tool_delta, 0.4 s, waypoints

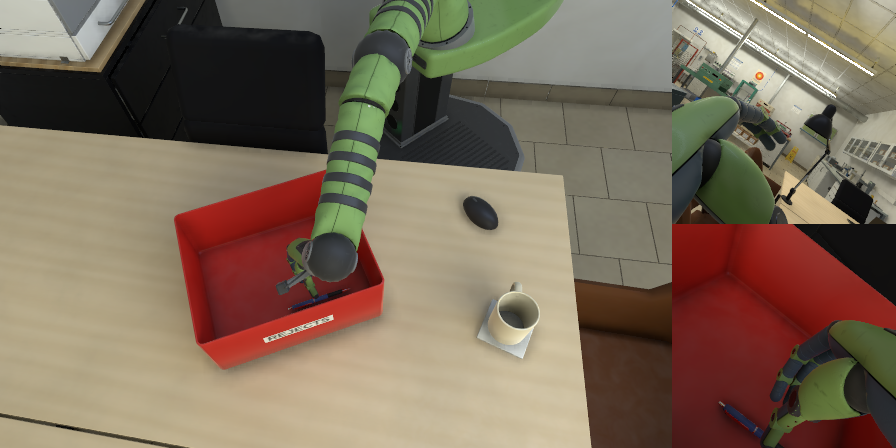R -107 889 419, 2 99 -10, -48 9 87, 28, tips 15 20 147, 23 62 144, 6 63 144. L 702 606 898, -77 18 -61, -51 40 76, 118, tips 15 27 141, 23 -110 144, 6 -110 144. Camera 978, -5 84 53, 100 6 0

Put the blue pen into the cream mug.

R497507574501495493501t499499500i500500500m500500500 L500500500500500500500
